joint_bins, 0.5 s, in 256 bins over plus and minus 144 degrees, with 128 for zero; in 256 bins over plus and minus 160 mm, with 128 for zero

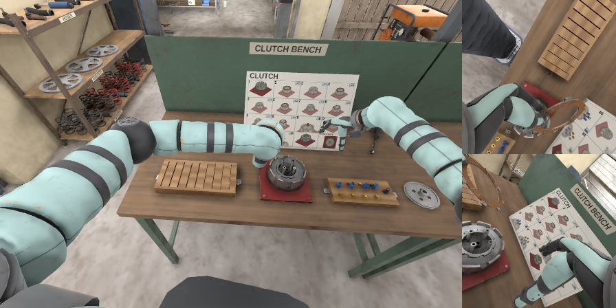R joints 61 40 -48 53 96 -62 -2, 643 -236 218, 0 0 -100, 83 56 0, 81, tips 13 -10 103, 18 89 104, 4 90 105. L joints 72 23 -75 86 74 -90 -76, 540 2 220, 90 -6 -42, 42 -2 91, 0, tips 13 -34 104, 14 -45 105, 5 -38 52. Torso joints 422. Base. Head 11 47. Camera 75 13 703, 66 13 -74, 19 -98 0

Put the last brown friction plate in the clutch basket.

128 128 128 128 128 128 128 255 128 128 128 128 128 128 128 128 128 122 127 123 127 102 153 111 0 128 128 128 128 128 128 128 128 128 128 128 128 128 128 128
